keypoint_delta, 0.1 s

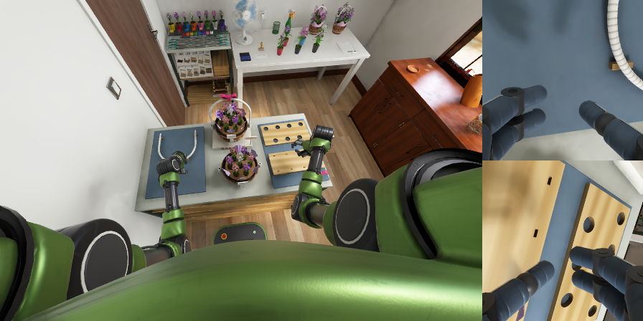R 322 812 489, -32 81 49, -47 -59 66, 14, tips 0 -16 145, 12 15 146, -12 15 147. L -326 856 392, -4 99 15, 2 -15 99, 28, tips 0 23 146, 12 -22 147, -12 -22 147. Base. Camera 963, 0 89 45, 100 0 0

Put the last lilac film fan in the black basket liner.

R524512489530502509546509511t500501500i500500500m500500500 L500500500500501495500499504t500500500i500500500m500500500 B500500500
